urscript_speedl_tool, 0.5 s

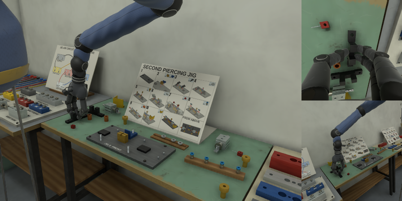R -355 490 1142, -15 98 12, -76 -19 62, 15, tips 0 -19 176, 15 18 178, -15 19 178. Base. Camera 521, 1 34 94, 100 -2 0

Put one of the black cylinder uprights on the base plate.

speedl(in_tool([0.001, 0.005, -0.060, 0.00, 0.00, 0.00]), a=5)
rq_move(255)
set_thumb([0.000, 0.025, -0.012])
set_index([0.000, -0.021, -0.009])
set_middle([0.000, -0.020, -0.007])
set_base([0.000, 0.000, 0.000])
